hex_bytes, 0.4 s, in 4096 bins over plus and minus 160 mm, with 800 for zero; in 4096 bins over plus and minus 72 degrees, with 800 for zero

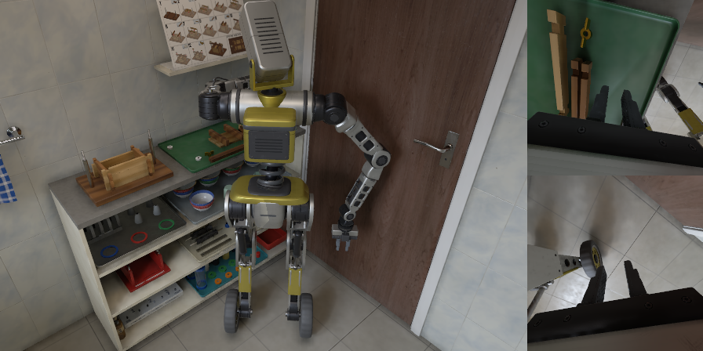R 360 1278 1340, 0 100 0, 100 0 -7, 30. L 25 846 1810, 0 100 0, 62 0 -79, 22. Base. Camera 1743, 0 55 84, 100 0 0

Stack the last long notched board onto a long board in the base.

800800800800800800B9E70649286E7FC7FD7C8CC4800800800
